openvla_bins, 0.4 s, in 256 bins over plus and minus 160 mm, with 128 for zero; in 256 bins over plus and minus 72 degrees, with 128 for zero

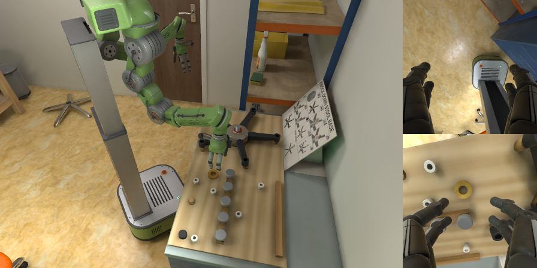R 75 114 1144, 3 71 71, 34 -67 66, 68, tips 18 -42 146, 18 42 146, -18 42 146, -18 -42 146. L -124 -439 1649, 2 72 69, 48 60 -64, 126, tips 18 74 147, 18 -74 147, -18 -74 147, -18 74 147. Base. Camera 991, -2 -72 -70

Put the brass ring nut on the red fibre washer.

114 156 155 128 125 126 138 128 128 128 128 128 128 128 128 128 128 128 128 128 128 128 128 128 128 255 128 128 128 128 128 128 128 128 128 128 128 128 128 128 128
